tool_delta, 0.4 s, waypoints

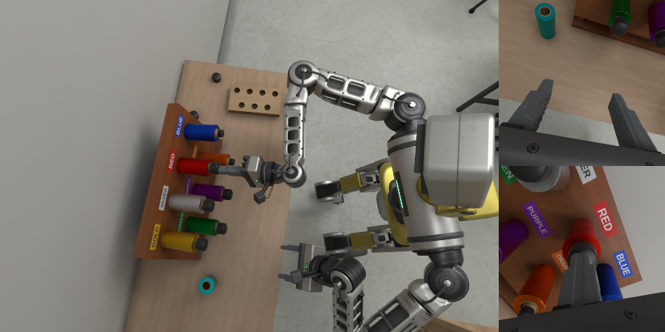R -79 941 213, -94 30 14, -26 -93 25, 0. L 93 941 -43, -59 80 9, 11 -3 99, 64. Base. Camera 1228, 0 97 23, 100 0 0

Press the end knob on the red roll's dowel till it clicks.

R495499482501498500501 L502500505500499500500 B501500500
